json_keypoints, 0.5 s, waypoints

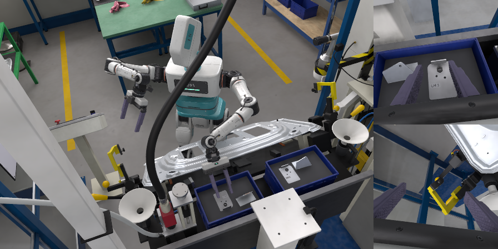R 500 -254 350, 45 -31 -84, 57 82 0, 128. L 733 289 186, 61 38 -69, 53 -85 0, 57. Base. Camera 1477 411 1492, -65 -23 -73, -23 97 -10
{"right": {"points": [446.1, -217.1, 450.4, 457.5, -315.2, 349.7, 542.0, -193.7, 349.8]}, "left": {"points": [660.1, 242.7, 269.5, 753.6, 256.5, 186.2, 712.7, 321.2, 186.2]}, "base": [0.0, 0.0, 0.000]}

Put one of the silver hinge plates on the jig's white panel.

{"right": {"points": [446.2, -217.1, 450.4, 457.6, -315.1, 349.7, 542.1, -193.6, 349.7]}, "left": {"points": [706.3, 265.4, 221.1, 799.9, 279.2, 137.9, 759.0, 343.9, 137.8]}, "base": [-0.1, -0.1, 0.000]}
